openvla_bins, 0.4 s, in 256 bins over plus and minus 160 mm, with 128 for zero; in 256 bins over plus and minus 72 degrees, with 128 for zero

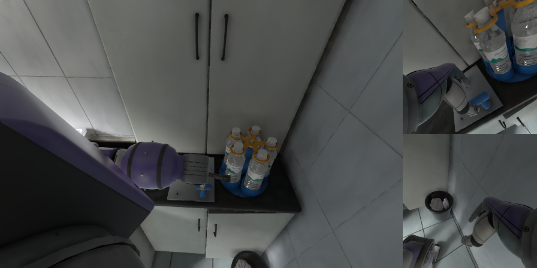R 248 735 433, -28 70 66, 80 -21 56, 25, tips 15 19 125, 15 75 126, 7 44 74, -10 40 66. L 7 170 613, 0 77 64, -7 64 -76, 35, tips 15 -12 124, 15 -81 126, 7 -43 74, -10 -40 66. Base. Head 40 40. Camera 1446, 0 -77 -64

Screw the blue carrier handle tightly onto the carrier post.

128 128 128 128 128 128 67 128 128 128 128 128 128 128 128 128 128 128 128 127 146 143 128 128 128 66 128 122 128 128 135 128 128 128 128 128 128 128 128 128 128 128 128
